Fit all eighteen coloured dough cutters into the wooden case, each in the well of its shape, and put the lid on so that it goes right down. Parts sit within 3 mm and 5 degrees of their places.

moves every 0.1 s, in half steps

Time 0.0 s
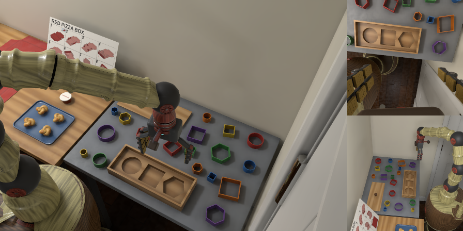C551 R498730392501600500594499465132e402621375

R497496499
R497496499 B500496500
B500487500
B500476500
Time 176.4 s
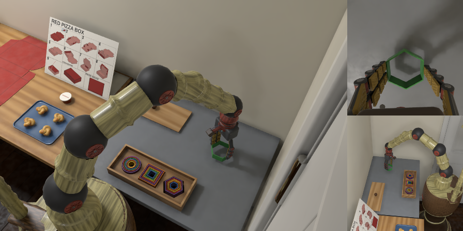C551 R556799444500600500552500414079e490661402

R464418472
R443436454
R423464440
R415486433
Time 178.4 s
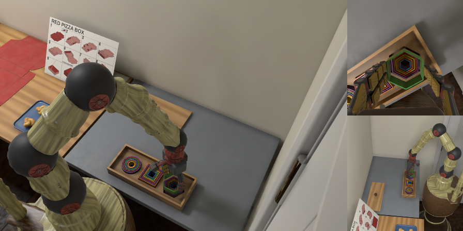C551 R506794403500600501550501413079e457636376

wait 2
R499498498
R497502499500498500500
R497506499
R497508499
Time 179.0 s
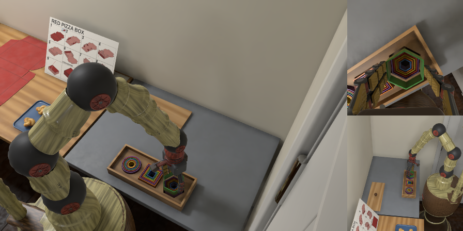C551 R506795403500600501551501414079e457636377

R499508498
R499508498
R499508498
R497508499
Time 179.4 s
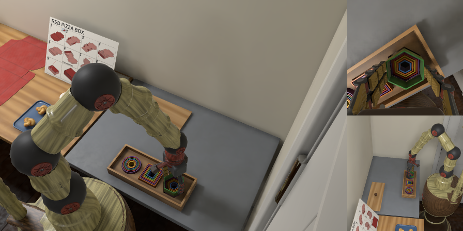C551 R506797403500600501551501414079e459638378

R497508499
R497508499
R497508499
R497506499
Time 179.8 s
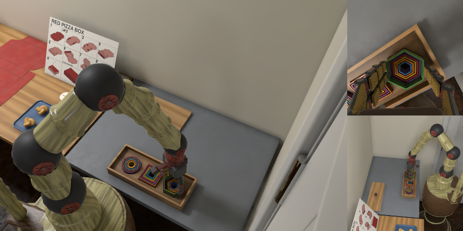C551 R506800404500600501551501414079e461639379

hold
hold
hold
R499500498
R499504498
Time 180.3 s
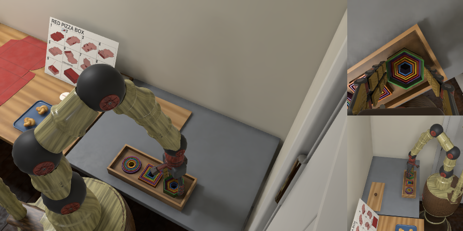C551 R506801404500600501551501414079e462639379

R497508499
R497508499
R496506497
R498504496
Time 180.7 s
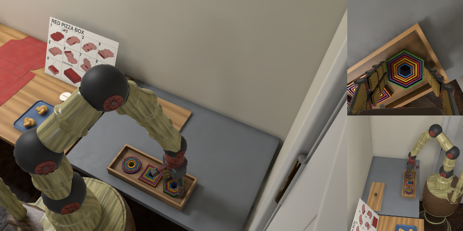C551 R506803404500600501551501414079e463641380

R497502499
R497500499
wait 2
R499498498500500500510
R499498498500500500508
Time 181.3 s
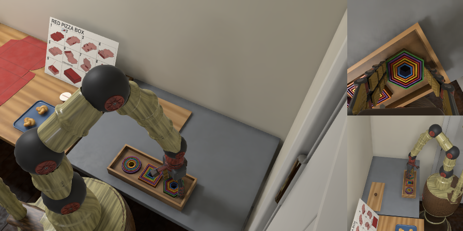C551 R506804403500600501551501414079e464641380

hold
hold
hold
R497496499
